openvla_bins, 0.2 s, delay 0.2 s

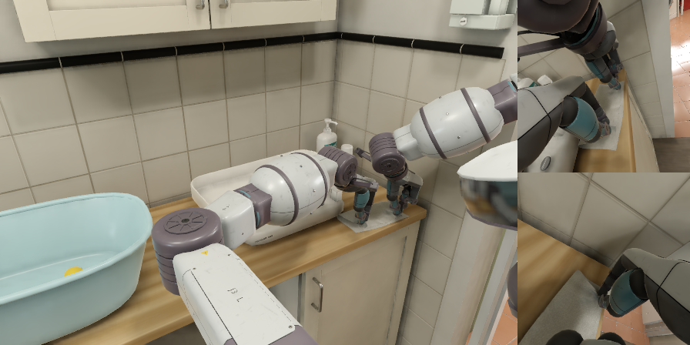R 426 112 1096, 1 88 47, 90 -22 38, 0, tips 20 50 151, 26 66 153, 9 56 78. L 307 129 1063, 13 88 46, -61 44 -66, 0, tips 21 -46 154, 25 -63 155, 9 -56 79. Camera 625, -3 -90 -44

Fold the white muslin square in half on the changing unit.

128 128 128 128 128 128 0 128 128 128 128 128 128 128 128 128 128 128 128 128 128 128 0 128 128 128 128 128 128 128 128 128
